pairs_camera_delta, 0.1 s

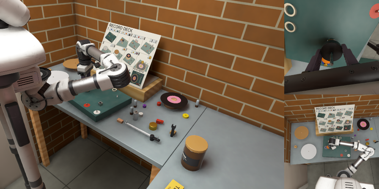R -331 -73 1224, -8 85 52, -20 50 -84, 53. Base. Camera 719, 8 -85 -52

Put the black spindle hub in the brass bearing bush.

position x=+0 y=+2 z=+1 grip=-10 | base forward=+0 left=+0 turn_left=+0.0
